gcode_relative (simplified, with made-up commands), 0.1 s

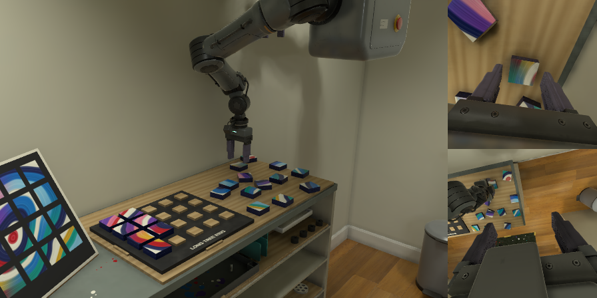R 407 -157 508, 0 0 -100, 0 -100 0, 94. L 414 25 58, 0 0 -100, 100 2 0, 64. Base. Camera -545 1195 577, 63 -71 -31, -75 -66 1

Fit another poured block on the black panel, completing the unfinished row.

G4 P0
